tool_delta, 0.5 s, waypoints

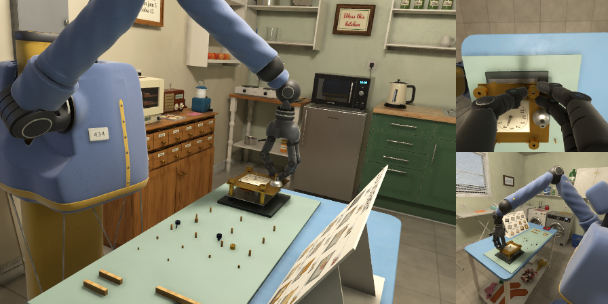R 194 369 1147, -1 100 0, 85 1 -52, 14, tips 0 -19 177, 15 18 177, -15 17 178. Base. Camera 472, 2 26 96, 100 -8 0

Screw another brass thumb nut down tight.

R502501500500500624486t500509497i500495498m500496498 B500500500
